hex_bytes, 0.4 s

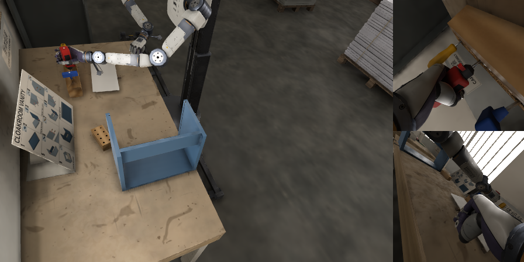R -235 973 1367, -15 88 -44, -29 -47 -83, 0, tips 21 44 80, 17 46 124, 6 44 74, -10 40 66, -22 39 60. L -611 883 1123, -81 7 -58, 58 -10 -81, 1, tips 16 -36 122, 21 -58 124, 5 -47 121, -12 -53 122, -28 -88 109. Base. Camera 1888, 13 76 63, 99 -16 0

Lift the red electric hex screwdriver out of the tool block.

800800800800800800FFF80080080080080080080080080080080080080080080064E82A7E0800800800FFF800800800800800800800800800800800800800800800800800800
